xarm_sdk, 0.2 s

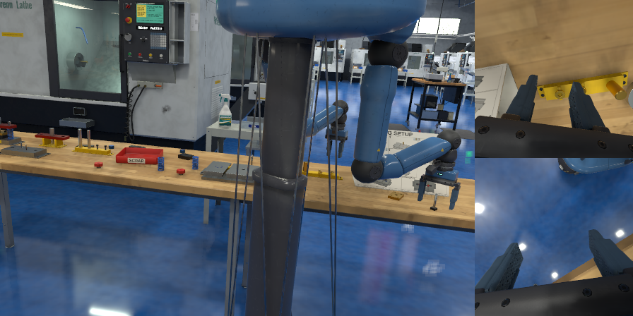R 328 -374 122, 0 0 -100, 0 100 0, 94. L 551 148 147, 0 -1 -100, -15 99 -1, 46. Base. Camera -1120 -674 600, 73 63 -27, 66 -75 5
right.set_servo_cartesian([328.1, -373.5, 121.7, 180.0, 0.0, 180.0])
right.set_gripper_position(850)
left.set_servo_cartesian([551.4, 147.7, 147.0, -179.6, -0.2, -171.3])
left.set_gripper_position(414)
base.move(0.0, 0.0, 0.0)

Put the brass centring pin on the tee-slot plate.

right.set_servo_cartesian([328.3, -373.5, 121.6, 180.0, 0.0, 180.0])
left.set_servo_cartesian([557.0, 200.3, 132.7, -180.3, 0.0, -169.8])
base.move(-0.1, 0.3, 0.0)
